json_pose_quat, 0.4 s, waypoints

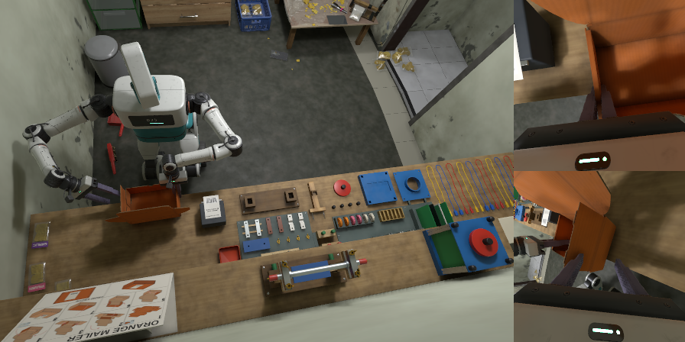R 484 -200 870, 13 65 -74, 21 -75 -63, 76. L 465 92 784, 29 2 -96, 8 -100 0, 9. Base. Camera 969 289 2326, -37 13 -92, 10 99 10
{"right": {"position": [0.484, -0.200, 0.870], "rotation": [0.344, -0.931, -0.076, -0.097], "gripper": 0.076}, "left": {"position": [0.465, 0.092, 0.784], "rotation": [0.006, -0.988, -0.037, -0.147], "gripper": 0.009}, "base": [0.000, 0.000, 0.000]}

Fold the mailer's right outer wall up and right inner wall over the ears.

{"right": {"position": [0.485, -0.140, 0.835], "rotation": [0.300, -0.944, -0.075, -0.112], "gripper": 0.057}, "left": {"position": [0.464, 0.091, 0.784], "rotation": [0.010, -0.988, -0.039, -0.147], "gripper": 0.004}}
